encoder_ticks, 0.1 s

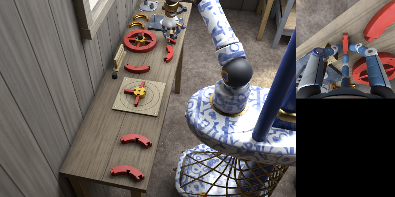R joints 55 54 0 70 1 55 -85, 402 -474 25, 2 0 -100, 87 50 1, 24, tips 0 -20 147, 18 10 147, -17 10 146. Torso joints 524. Base. Camera 173 880 1047, 17 -65 -74, -97 -24 -2
2671,2667,2052,2847,2055,2671,1084,24,0,-20,147,18,10,147,-17,10,146,524,0,0,2048

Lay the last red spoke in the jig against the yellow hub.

2671,2670,2052,2847,2055,2668,1084,25,0,-20,147,18,10,147,-18,10,147,524,0,0,2048
